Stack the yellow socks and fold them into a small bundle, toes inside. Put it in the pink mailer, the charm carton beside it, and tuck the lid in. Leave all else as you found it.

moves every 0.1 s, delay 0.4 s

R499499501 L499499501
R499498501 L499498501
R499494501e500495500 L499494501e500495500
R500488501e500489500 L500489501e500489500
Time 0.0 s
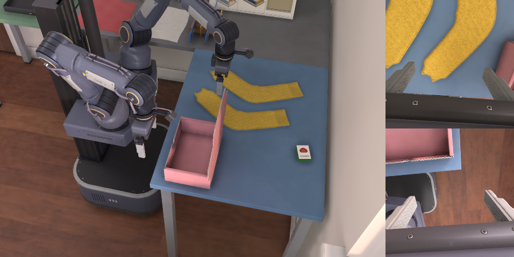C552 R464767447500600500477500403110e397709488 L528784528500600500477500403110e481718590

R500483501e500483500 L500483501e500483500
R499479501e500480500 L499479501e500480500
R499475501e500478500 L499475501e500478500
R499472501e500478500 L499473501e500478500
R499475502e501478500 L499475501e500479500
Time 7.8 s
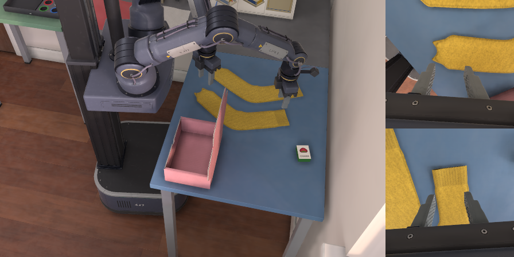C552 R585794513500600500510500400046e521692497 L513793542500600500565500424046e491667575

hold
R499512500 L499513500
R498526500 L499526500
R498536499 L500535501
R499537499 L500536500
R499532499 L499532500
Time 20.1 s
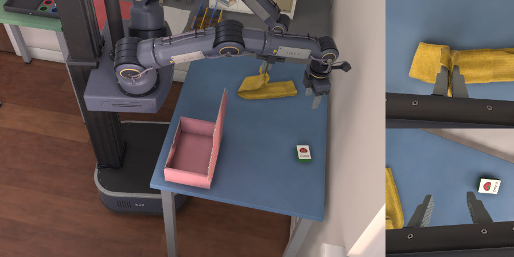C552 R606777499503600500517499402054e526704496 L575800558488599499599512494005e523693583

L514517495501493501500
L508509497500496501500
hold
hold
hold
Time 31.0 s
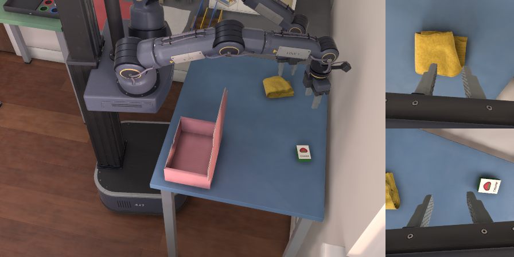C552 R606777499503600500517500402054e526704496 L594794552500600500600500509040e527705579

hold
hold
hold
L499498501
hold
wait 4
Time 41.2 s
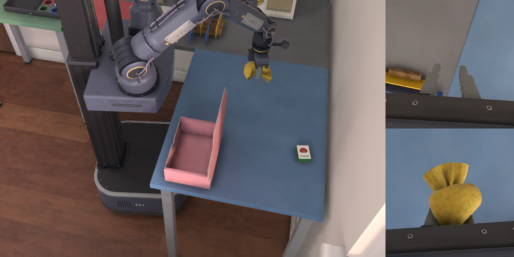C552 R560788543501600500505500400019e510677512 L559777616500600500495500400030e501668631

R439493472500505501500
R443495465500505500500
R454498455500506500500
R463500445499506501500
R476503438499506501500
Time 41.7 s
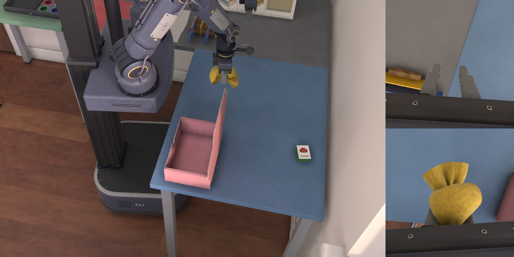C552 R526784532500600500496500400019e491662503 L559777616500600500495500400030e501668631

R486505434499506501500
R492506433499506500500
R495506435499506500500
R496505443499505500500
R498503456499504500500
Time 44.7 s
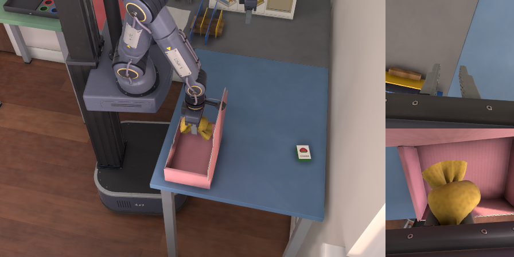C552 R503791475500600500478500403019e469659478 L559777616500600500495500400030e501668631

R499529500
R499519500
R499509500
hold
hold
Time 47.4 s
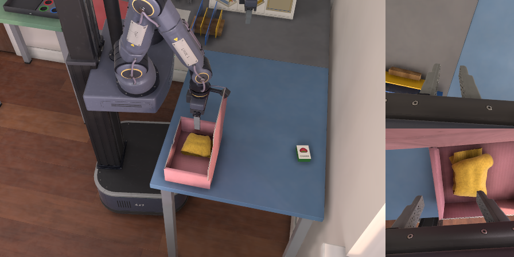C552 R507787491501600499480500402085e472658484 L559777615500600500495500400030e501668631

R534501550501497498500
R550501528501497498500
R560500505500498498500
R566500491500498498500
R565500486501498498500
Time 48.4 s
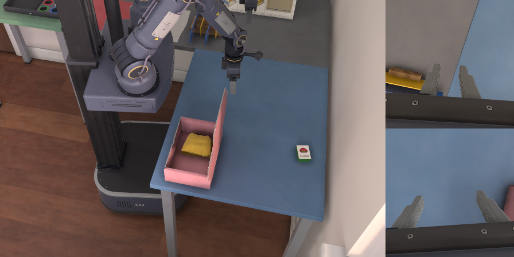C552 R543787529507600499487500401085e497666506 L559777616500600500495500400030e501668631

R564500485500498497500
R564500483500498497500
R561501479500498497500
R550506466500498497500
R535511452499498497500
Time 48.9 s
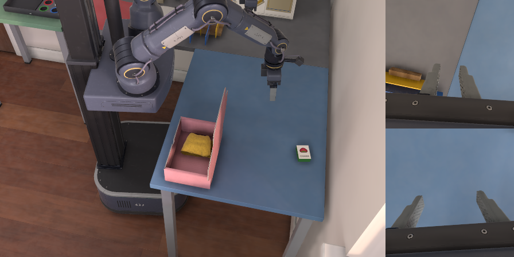C552 R579787520510600499491500400085e513681502 L559777616500600500495500400030e501668631

R513515442499498497500
R497517439500498497500
R489518438500498497500
R487519439500498498500
R488515450
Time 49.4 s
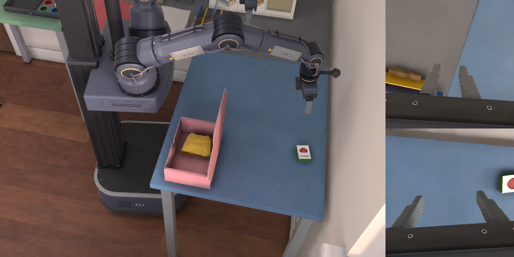C552 R607790504513599499495500400085e526703498 L559777616500600500495500400030e501668631

R491511463499499499500
R495505481
R497502494
hold
hold
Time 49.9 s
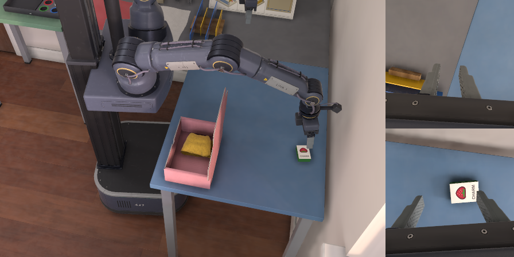C552 R603800473516599500498500400085e523707480 L559777615500600500495500400030e501668631

hold
R499499500
R499505500
R499516500
R499524500
R499525500
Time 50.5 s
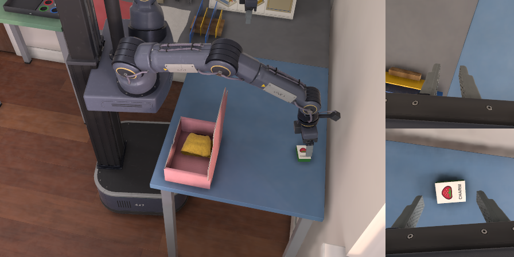C552 R601802468517599499499499400085e522707478 L559777615500600500495500400030e501668631

R499522500
R499517500
R499510500
R499504500
hold
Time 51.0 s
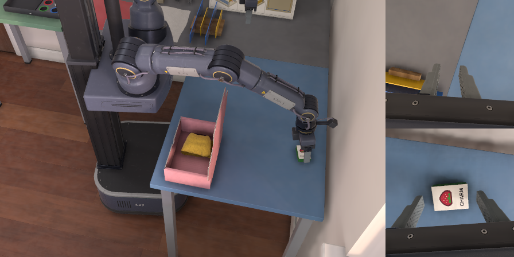C552 R602812468517599499499499400085e524713478 L559777615500600500495500400030e501668631

hold
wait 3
R498498501
hold
R499498500
hold
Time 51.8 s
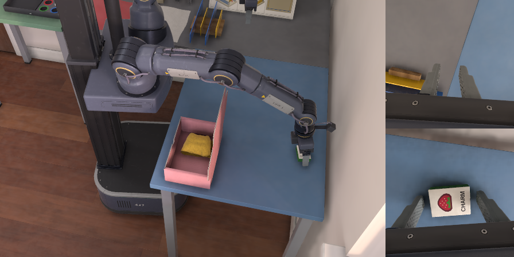C552 R602816468517599499499499400085e525717478 L559777615500600500495500400030e501668631

hold
R499499501501500500472
hold
hold
hold
hold
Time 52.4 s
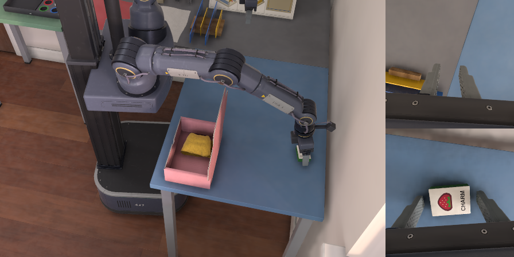C552 R601816468517599499499499400085e525716478 L559777615500600500495500400030e501668631

hold
hold
R499497500
R499484500
R499469501e494482498
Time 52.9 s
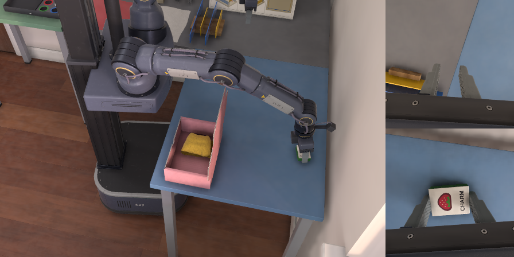C552 R601816468517599500499500400059e525716477 L559777615500600500495500400030e501668631

R500459504499499499500e492476499
R500458509499497500500
R504461525500491500500
R508469541500486500500
R511479553500482500500
R511486559500480500500
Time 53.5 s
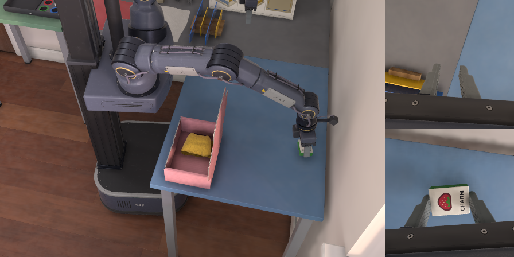C552 R602805469518598500499500400059e523709477 L559777615500600500495500400030e501668631

R508489561500479501500
R501490560500478500500
R485490555500475500500
R467492548500473500500
R452494534501476500500
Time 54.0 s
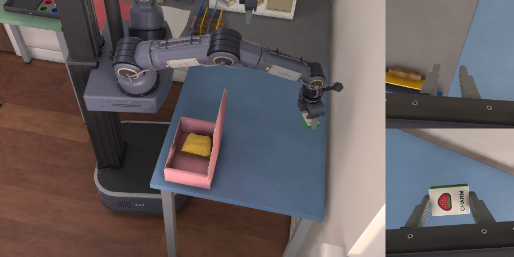C552 R606791491517598504526499403059e523703486 L559777616500600500495500400030e501668631

R441497525501477500500
R438498517500479500500
R438498515500479500500
R438498515500479501500
R437499515500479501500
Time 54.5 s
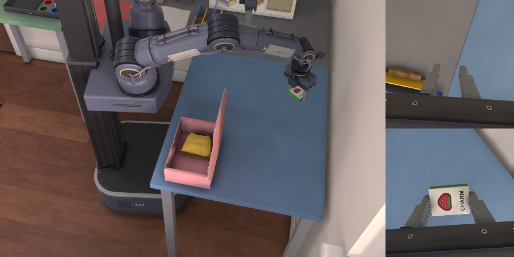C552 R596786518513599511565500424059e520693491 L559777616500600500495500400030e501668631

R437499516500479501500
R439498515500480501500
R439498515501480501500
R441499514501480501500
R450499512500483500500
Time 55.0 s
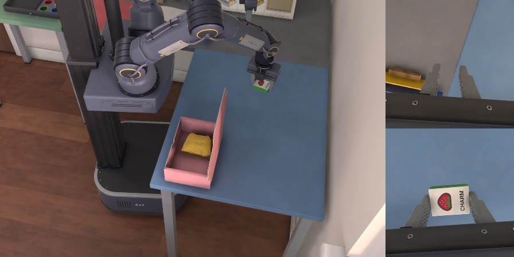C552 R563786527508599515589499455059e507678486 L559777616500600500495500400030e501668631

R464499509500488500500
R480499505500494501500
R493499501500498501500
hold
R499500500
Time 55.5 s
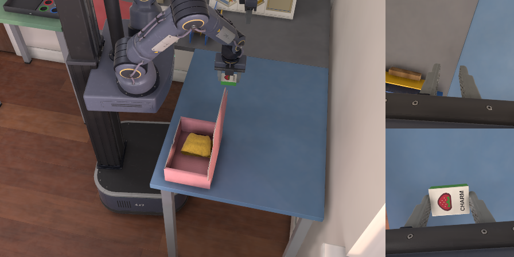C552 R533785534502599517599499489059e496670485 L559777616500600500495500400030e501668631

hold
B496496498
B489489495
B480480492
B472473489
B465466487
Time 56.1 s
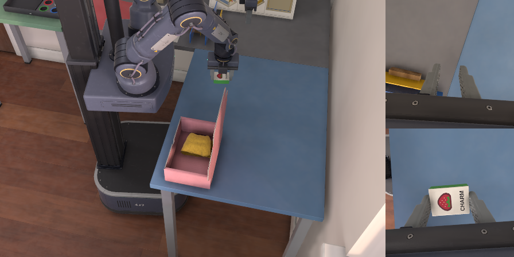C552 R528785536501599517600500495059e495669485 L559777616500600500495500400030e501668631

B460462484
B455458482
B452455481
B451452481
B452453481
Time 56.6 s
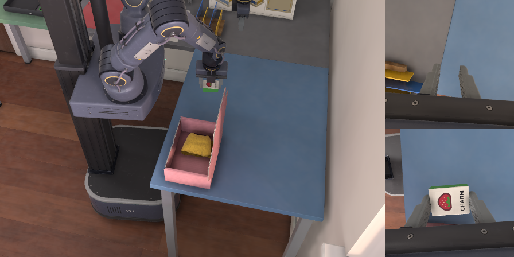C552 R515785522501599517600500492059e480668473 L549777601500600500492500400030e491668618

B453455481
B455458482
B461463484
B467468486
B474475489
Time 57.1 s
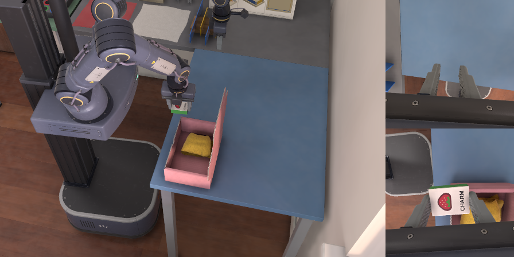C552 R485785495502598517599500485059e448669448 L525777571500600500485500401030e468668592

B481482493
B489490496
hold
hold
hold
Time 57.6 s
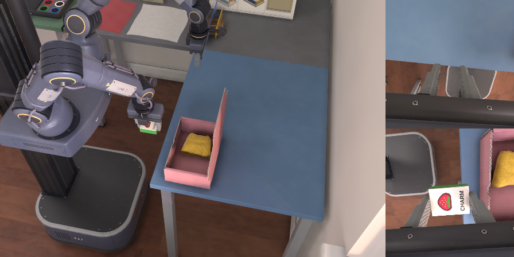C552 R461785475503598517598500479059e421669430 L505777548500600500479500402030e449668573

hold
hold
hold
hold
R513501493 L502496494497507498500
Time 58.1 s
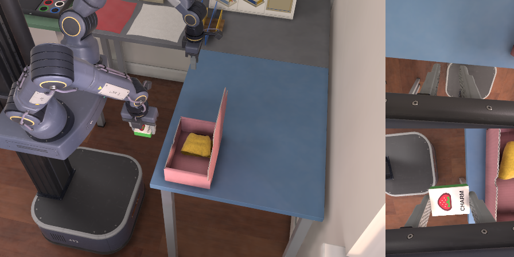C552 R458785473503599517598500478059e417669428 L502777546500600500479500402030e447668571

R529502485 L506492487494515496500
R542504477 L509489481491522494500
R548504474 L510488478490525493500
R550505474 L510488478490526493500
R550506474500501499500 L510487477489526493500
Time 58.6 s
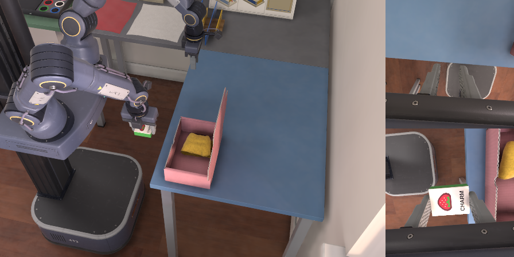C552 R459785472504599517598500479059e418669427 L502777545501600498475498403030e446668571

R543515477 L510488477489526493500
R535525481 L512488477489527493500
R520536489 L513489478489527493500
R508541495 L515490479489527493500
R501539499 L518491480489526493500
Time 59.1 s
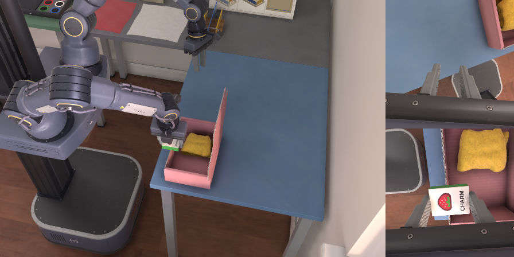C552 R484788458503598517598501478059e428681421 L508771534508597478435488425030e446669578

R499533500 L521493480489526493500
R499525501 L525495480489527493500
R499518500 L528498481489527493500
R499509500 L529502479489526493500
L526507478490523493500
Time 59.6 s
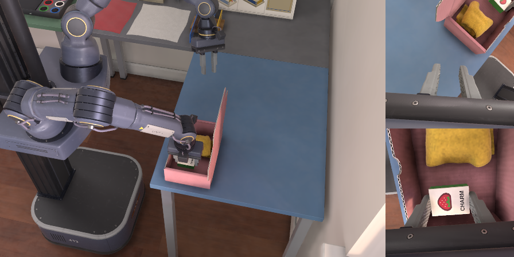C552 R495807453503598517598500478059e439696420 L516765522503590456406487467030e453678584

L515514477493516495500
L504518479497507497500
L498513487
hold
L499499500500500500500
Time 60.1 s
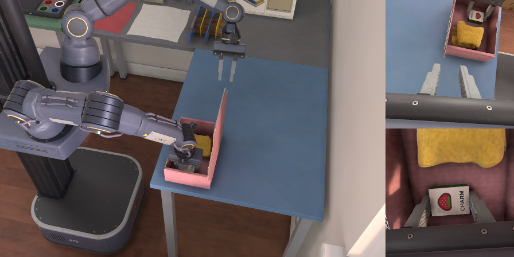C552 R495815453504598517597500478059e442701420 L530766511488580441401497516030e470699581

hold
hold
hold
hold
R499500500
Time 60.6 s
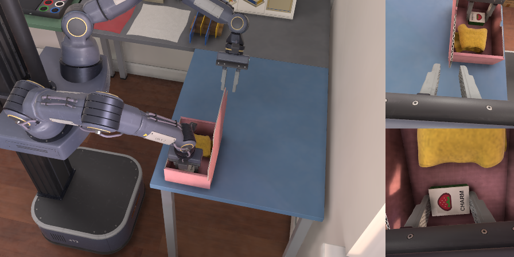C552 R495815453504598517597500478059e442701420 L532771506486579440403500522030e473705578

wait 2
R499501500500500500514
R499501500500501500500
hold
R499498500500500500500
R499484500
R499468500
R499458500
R499453498501499499500
R498451494503499499500
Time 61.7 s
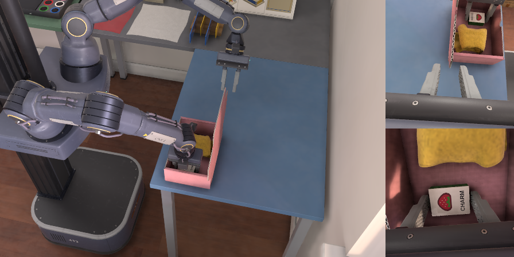C552 R495815453504598517597500477072e442701420 L532771505486579440403500522030e473705577

R496451486506500499500
R495448475511500498500
R494448467514500497500
R497451460516500497500
R502457457517500497500
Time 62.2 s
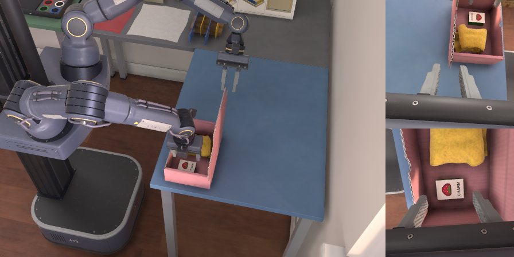C552 R494794452505598519598499478073e433689418 L532771505486579440403500522030e473705577

R516471453516500496500
R529485451514500497500
R536498455512500498500
R535505463510500498500
R526514481507500498500
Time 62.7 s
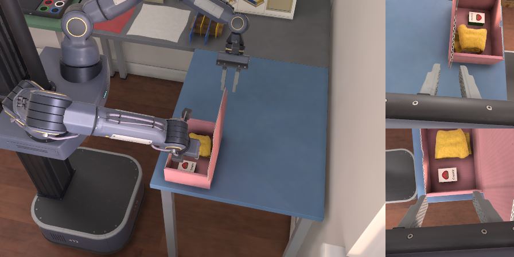C552 R493768434510590542598500478073e415685404 L532771505486579440403500522030e473705577

R515521502
R507517511
R502507507
hold
hold
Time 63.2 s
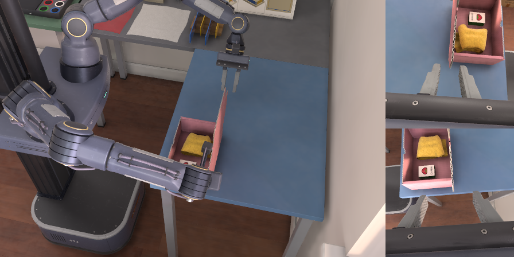C552 R509766413513579560598500478073e426706398 L532771505486579440403500522030e473705577

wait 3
L499500501
hold
hold
L499499501
hold
R499503504500500500460 L498502499500500500490
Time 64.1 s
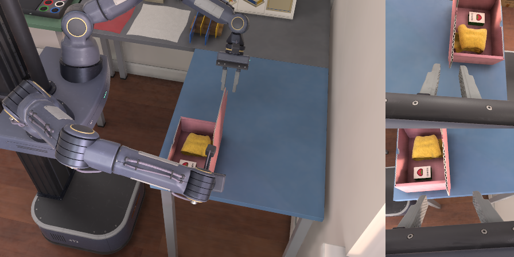C552 R511771416514579560598500478073e428708399 L532771505486579440403500522030e473705577

R499511511500500500460 L496511493
R500519517500500500460 L494519487
R502520518500500500460 L494521485
R502515514500500500472 L496516488
R500508507 L498507494
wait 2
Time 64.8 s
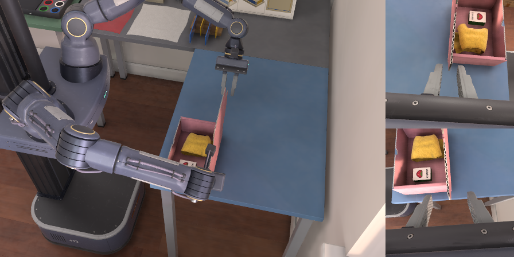C552 R512775420513579560598500478048e429709399 L531775503486579440403500522020e474706576

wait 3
R499499501500501500497 L499499500500500499497
hold
hold
R499499500 L498500501500500501497
R499499500500499499497
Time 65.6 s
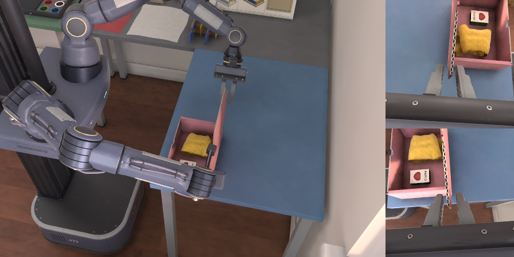C552 R512780423513579560598500478020e430710399 L530780499486579440403500522020e475708575

R499499501500500499500 L499499501500499500497
R496499502500506499497 L497499501500494499500
R493499502500513499500 L493499502499488498497
R490499503500518498497 L489499502499482498500
R489499504500520497500 L488499501499479497497
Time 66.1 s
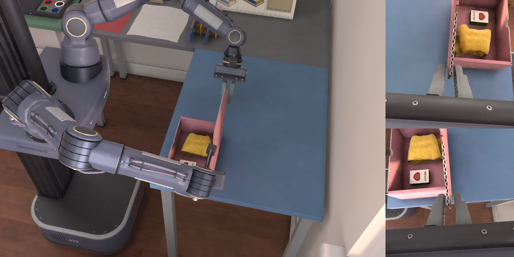C552 R512780423514579560597500478014e430710399 L530780499486579440403500522014e475708575

R488499506500523496497 L487500500499476497500
R488500507500526496500 L487500499498474497500
R488500508501528496500 L486501498498473497500
R489501509501529496500 L486501496498471497500
R490501511502530496500 L486502495497470498507
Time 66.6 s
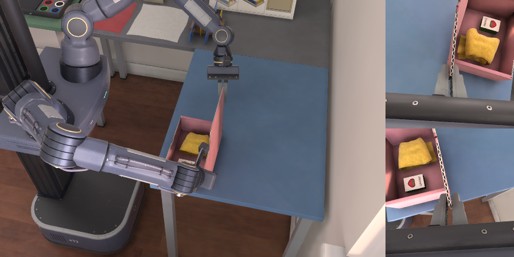C552 R509780424530578555589497455007e420701395 L526780500503578438400503499002e470699581

R492501512502530497500 L487502493497470498500
R493501513503530497500 L488502492497470499500
R495501513503529497500 L490501491497472499500
R497500514503528498500 L492501490497472500500
R498500513503526498500 L493501490497473500500e480493439
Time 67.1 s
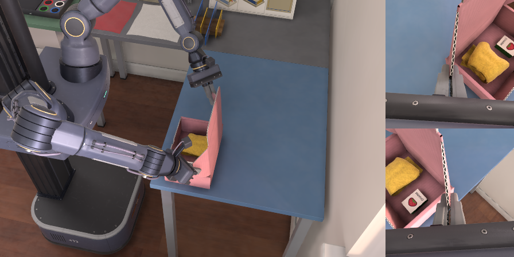C552 R503781429558574533556493417003e409687398 L519781498538574445414506449002e461682574

R498501512503523495500 L493502491496476497500e485500450
R496504511502521492500 L492504492495479493500e491507458
R495506510501518489500 L491506493494482489500e498514465
R493508509500515486500 L490508495493485487500e504519469
R493509506499508484500 L491509498494491485500
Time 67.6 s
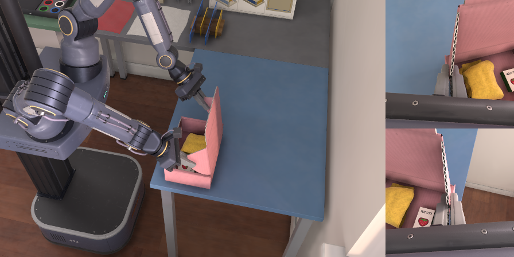C552 R501781435571570501504497400003e418676416 L514781494563571468452503412003e450671540

R493510503497502484500 L492510501496497484500
R493511502497500483500 L493511502496500483500
R493511502496500483500 L493511502496500483500
R495510502496500484500 L494510502497500484500
R496510502497500486500 L495509501497500485500
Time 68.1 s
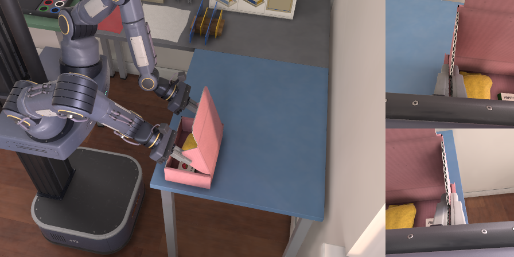C552 R498785439582554479474501403003e430685418 L510785491582554483481499402003e449679522

R496509502497500487500 L496508501497500487500
R496507502498500490500 L497506501498500490500
R498504502498500494500 L497504501499500494500
R499501501499500498500
hold
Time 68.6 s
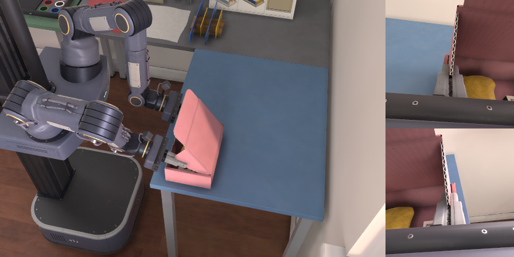C552 R495791440593527476475502403003e442707416 L507791492594527480480498402003e455697509

hold
hold
hold
L500499500500500500540
L500499500500500500540
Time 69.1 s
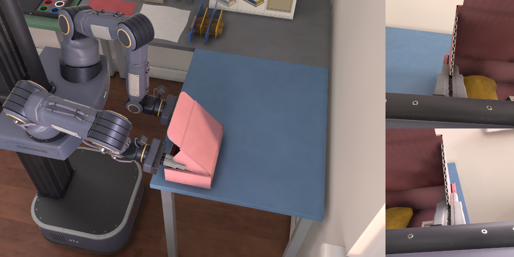C552 R494793440596517476475502403002e445715416 L506793492596518480480498402002e456705505

L499499501500500500540
L497499501500500500540
L486497504500500500538
L474492507501501500500
L471483511508506502500
L475475513516511505500
L479470515522515507500
